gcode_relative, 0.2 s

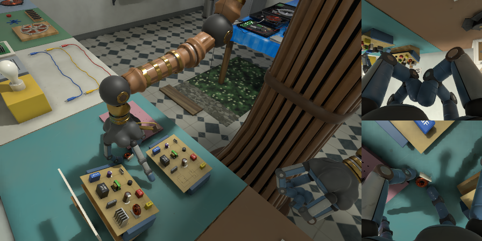R 645 -152 19, 0 0 -100, 98 20 0, 40, tips 0 -30 179, 145 0 159, 0 30 179, -144 0 159. L 397 274 138, 73 -26 -63, -18 82 -54, 1, tips 0 8 97, 5 -5 106, 0 -13 125, -9 4 118. Base. Camera 756 315 652, -42 -58 -70, -84 53 6

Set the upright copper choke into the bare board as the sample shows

T1 G91 G1 X0.0 Y0.0 Z0.0 A0.0 B0.0 C0.0 S29.2
T1 M100 (thumb) 0.0 4.5 0.0
T1 M100 (middle) 0.0 -3.8 0.0
T2 G91 G1 X0.0 Y0.0 Z0.0 A0.0 B0.0 C0.0 S1.1
T2 M100 (thumb) 0.0 1.0 1.0
T2 M100 (index) 1.0 -1.5 0.5
T2 M100 (middle) 0.0 3.0 1.0
T2 M100 (ring) 1.0 0.0 1.0
